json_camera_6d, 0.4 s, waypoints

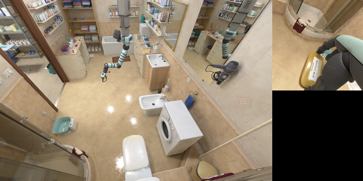R -569 -189 1895, -2 70 72, -53 60 -60, 54, tips 15 0 124, 25 94 126, 5 45 63, -12 42 56, -28 40 51. Base. Camera 1356, 2 -69 -72
{"arm": {"position": [-0.569, -0.189, 1.895], "rotation": [0.845, 0.397, -0.359, -0.535, 0.596, -0.599], "gripper": 0.054, "thumb": [0.015, 0.000, 0.124], "index": [0.025, 0.094, 0.126], "middle": [0.005, 0.045, 0.063], "ring": [-0.012, 0.042, 0.056], "little": [-0.028, 0.040, 0.051]}, "base": [0.000, 0.000, 0.000]}

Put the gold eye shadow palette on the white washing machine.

{"arm": {"position": [-0.568, -0.189, 1.894], "rotation": [0.845, 0.396, -0.359, -0.535, 0.596, -0.599], "gripper": 0.039, "thumb": [0.017, 0.016, 0.125], "index": [0.024, 0.079, 0.127], "middle": [0.005, 0.045, 0.063], "ring": [-0.012, 0.042, 0.056], "little": [-0.027, 0.039, 0.052]}, "base": [0.070, 0.072, 0.157]}
